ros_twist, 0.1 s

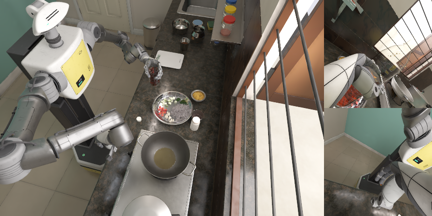R 399 -340 213, 0 0 -100, -97 26 0, 49, tips 13 18 134, 26 83 135, 7 83 135, -11 43 71. L 492 122 253, 20 -97 -15, -98 -20 -1, 30, tips 15 -29 132, 24 -81 135, 7 -68 138, -11 -76 131. Camera 731 -633 1094, -13 54 -83, 97 24 1

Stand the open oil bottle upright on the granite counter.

right_twist: {linear: {x: 0.000, y: 0.000, z: 0.000}, angular: {x: 0.00, y: 0.00, z: 0.00}}
right_gripper: {position: 0.048}
right_thumb: {thumb_x: 0.000, thumb_y: 0.000, thumb_z: 0.000}
right_index: {index_x: 0.000, index_y: 0.000, index_z: 0.000}
right_middle: {middle_x: 0.000, middle_y: 0.000, middle_z: 0.000}
right_ring: {ring_x: 0.000, ring_y: 0.000, ring_z: 0.000}
left_twist: {linear: {x: -0.066, y: 0.105, z: -0.164}, angular: {x: -0.14, y: -0.01, z: 0.15}}
left_gripper: {position: 0.015}
left_thumb: {thumb_x: 0.000, thumb_y: 0.000, thumb_z: 0.000}
left_index: {index_x: 0.000, index_y: 0.000, index_z: 0.000}
left_middle: {middle_x: 0.000, middle_y: 0.000, middle_z: 0.000}
left_ring: {ring_x: 0.000, ring_y: 0.000, ring_z: 0.000}
